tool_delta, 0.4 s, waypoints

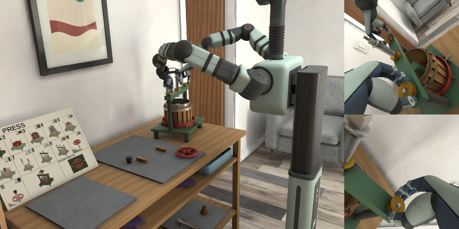R 55 372 1801, 1 100 0, -87 1 50, 28, tips 13 20 104, 20 59 105, 5 61 105, -9 35 49. L -34 372 1586, 0 100 -1, -24 -1 -97, 27, tips 14 -20 104, 21 -58 105, 5 -60 105, -8 -34 50. Base. Camera 643, -1 30 95, 100 5 0

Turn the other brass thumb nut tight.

R500499501500500566483t503521494i498487497m499486496r500500499 L499503500501501567486t498495499i499504500m500504499r500498498
